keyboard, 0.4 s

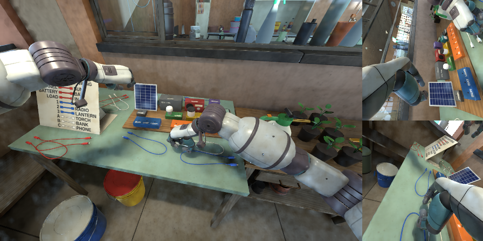R -2 519 387, 0 100 0, -89 0 46, 8, tips 24 38 133, 26 77 135, 8 54 92. L -247 266 533, -21 68 70, -91 13 -40, 5, tips 22 -40 152, 24 -75 154, 9 -55 91. Base. Camera 573, 0 66 75, 100 0 0

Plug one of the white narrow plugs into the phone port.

R> f3 L> z6 thumb -1 12 4 index -3 -13 3 middle 0 0 4
